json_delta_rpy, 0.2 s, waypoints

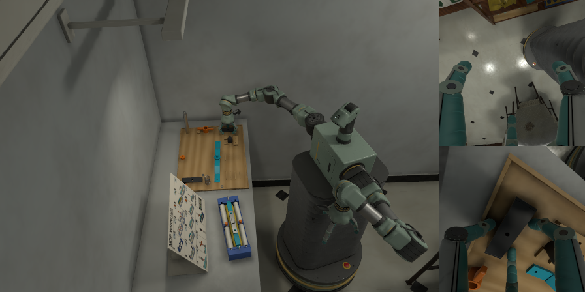R 390 -677 23, 0 0 -100, 28 96 0, 65, tips 0 -41 147, 35 20 147, -35 20 146. L 253 358 330, 0 0 -100, 0 -100 0, 142, tips 0 82 147, 71 -41 147, -71 -41 147. Base. Camera 869 995 1624, -17 -69 -71, -95 29 -6

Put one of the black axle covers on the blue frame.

{"right": {"position": {"x": 0.3, "y": 0.5, "z": -0.9}, "rotation": {"roll": -0.1, "pitch": -0.1, "yaw": 0.1}, "grip": 0.42, "thumb": {"thumb_x": 0.0, "thumb_y": 4.0, "thumb_z": 0.0}, "index": {"index_x": -4.0, "index_y": -2.0, "index_z": 0.0}, "middle": {"middle_x": 3.0, "middle_y": -2.0, "middle_z": 0.0}}, "left": {"position": {"x": -0.2, "y": 0.2, "z": 0.0}, "rotation": {"roll": -0.1, "pitch": 0.0, "yaw": 0.0}}, "base": {"forward": -0.2, "left": 0.1, "turn_left": 0.0}}
